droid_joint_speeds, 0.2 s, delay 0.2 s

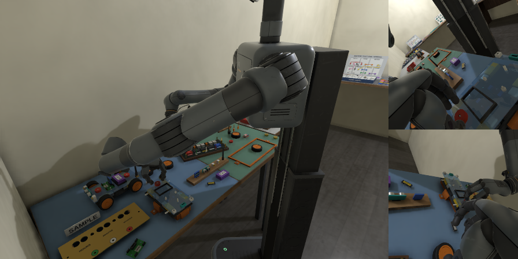R joints -3 49 -16 123 75 -75 -51, 408 -198 122, 0 1 -100, 11 99 1, 31, tips 17 14 109, 27 79 110, 6 44 75, -13 40 67. L joints 64 26 -90 49 -53 84 52, 467 27 84, -12 -6 -99, 87 47 -14, 28, tips 17 -24 123, 26 -69 125, 6 -69 125, -13 -40 67. Torso joints 788. Base. Camera 295 733 632, 1 -91 -42, -100 0 -4

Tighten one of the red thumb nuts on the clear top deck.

[0.00, 0.00, -0.01, 0.01, -0.02, 0.00, 0.02, 0.67, 0.000, 0.000, 0.000, 0.000, 0.000, 0.000, 0.000, 0.000, 0.000, 0.000, 0.000, 0.000, -0.01, 0.03, 0.01, 0.03, 0.01, -0.02, 0.02, 0.71, 0.000, 0.000, 0.000, 0.000, 0.000, 0.000, 0.000, 0.000, 0.000, 0.000, 0.000, 0.000, 0.000, 0.000, 0.000, 0.00]
